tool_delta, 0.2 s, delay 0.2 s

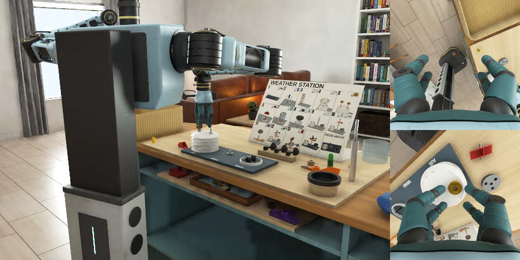R 30 305 1379, 0 100 0, -18 0 98, 33, tips 18 -24 131, 19 25 131, -19 24 131, -19 -24 131. L -356 105 1517, 0 100 0, 94 0 33, 94, tips 19 55 131, 19 -55 131, -19 -55 131, -19 55 131. Base. Camera 1292, 0 23 97, 100 2 0

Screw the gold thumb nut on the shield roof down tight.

R500505506500500469499t500500500i500500500m500499500r500500500 L500500500500500500501t500501500i500500499r500500500 B500500500
